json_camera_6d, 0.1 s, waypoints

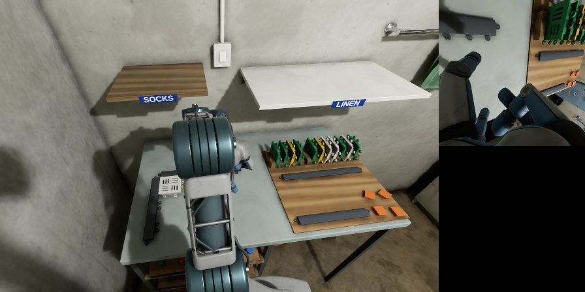R 100 89 774, 45 62 64, 72 17 -67, 52, tips 0 -87 158, -23 0 96, 0 -16 125, -87 0 158. Base. Camera 1540, 0 -74 -67
{"arm": {"position": [0.100, 0.089, 0.774], "rotation": [0.531, -0.763, 0.368, 0.718, 0.174, -0.674], "gripper": 0.052, "thumb": [0.000, -0.087, 0.158], "index": [-0.023, 0.000, 0.096], "middle": [0.000, -0.016, 0.125], "ring": [-0.087, 0.000, 0.158]}, "base": [0.000, 0.000, 0.000]}

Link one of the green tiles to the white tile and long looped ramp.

{"arm": {"position": [0.164, 0.081, 0.751], "rotation": [0.429, -0.866, 0.258, 0.608, 0.066, -0.791], "gripper": 0.048, "thumb": [0.000, -0.087, 0.158], "index": [-0.023, 0.000, 0.098], "middle": [0.000, -0.020, 0.121], "ring": [-0.087, 0.000, 0.158]}, "base": [0.000, 0.000, 0.000]}
